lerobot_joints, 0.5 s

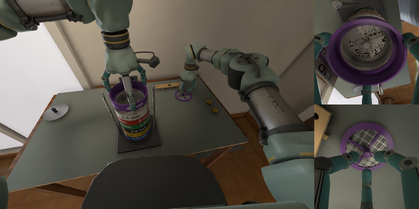R joints 96 16 -115 43 -97 93 -16, 668 -213 66, 0 0 -100, -98 -19 0, 29, tips 0 -23 147, 20 11 147, -20 12 147. L joints 118 25 -89 108 -101 116 -118, 404 74 285, 0 1 -100, -96 -28 0, 119, tips 0 68 148, 59 -32 147, -58 -33 147. Torso joints 324. Base. Head -3 47. Camera 106 -5 538, 68 -4 -73, -6 -100 0
{"right_j1.pos": 95.6, "right_j2.pos": 16.3, "right_j3.pos": -115.1, "right_j4.pos": 42.6, "right_j5.pos": -97.0, "right_j6.pos": 93.4, "right_j7.pos": -16.0, "right_grip.pos": 21, "right_thumb_x.pos": 0.0, "right_thumb_y.pos": -22.6, "right_thumb_z.pos": 146.6, "right_index_x.pos": 19.8, "right_index_y.pos": 11.3, "right_index_z.pos": 146.6, "right_middle_x.pos": -19.6, "right_middle_y.pos": 11.7, "right_middle_z.pos": 146.7, "left_j1.pos": 117.7, "left_j2.pos": 25.1, "left_j3.pos": -88.8, "left_j4.pos": 108.0, "left_j5.pos": -101.1, "left_j6.pos": 116.2, "left_j7.pos": -118.4, "left_grip.pos": 84, "left_thumb_x.pos": 0.0, "left_thumb_y.pos": 68.2, "left_thumb_z.pos": 147.7, "left_index_x.pos": 58.7, "left_index_y.pos": -32.5, "left_index_z.pos": 147.4, "left_middle_x.pos": -58.3, "left_middle_y.pos": -32.7, "left_middle_z.pos": 147.2, "t1.pos": 323.9, "forward.pos": 0.0, "left.pos": 0.0, "turn_left.pos": 0.0, "pan.pos": -3.2, "tilt.pos": 46.8}

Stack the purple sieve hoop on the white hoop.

{"right_j1.pos": 92.1, "right_j2.pos": 16.0, "right_j3.pos": -114.6, "right_j4.pos": 41.6, "right_j5.pos": -97.2, "right_j6.pos": 90.1, "right_j7.pos": -14.8, "right_grip.pos": 21, "right_thumb_x.pos": 0.0, "right_thumb_y.pos": -22.4, "right_thumb_z.pos": 146.4, "right_index_x.pos": 19.7, "right_index_y.pos": 11.5, "right_index_z.pos": 147.3, "right_middle_x.pos": -20.2, "right_middle_y.pos": 11.7, "right_middle_z.pos": 146.8, "left_j1.pos": 115.5, "left_j2.pos": 25.4, "left_j3.pos": -89.2, "left_j4.pos": 110.0, "left_j5.pos": -102.3, "left_j6.pos": 114.3, "left_j7.pos": -116.2, "left_grip.pos": 73, "left_thumb_x.pos": 0.0, "left_thumb_y.pos": 46.9, "left_thumb_z.pos": 149.0, "left_index_x.pos": 28.5, "left_index_y.pos": -15.0, "left_index_z.pos": 147.3, "left_middle_x.pos": -27.5, "left_middle_y.pos": -14.8, "left_middle_z.pos": 146.1, "t1.pos": 323.9, "forward.pos": 0.0, "left.pos": -0.1, "turn_left.pos": 0.0, "pan.pos": -3.2, "tilt.pos": 46.8}
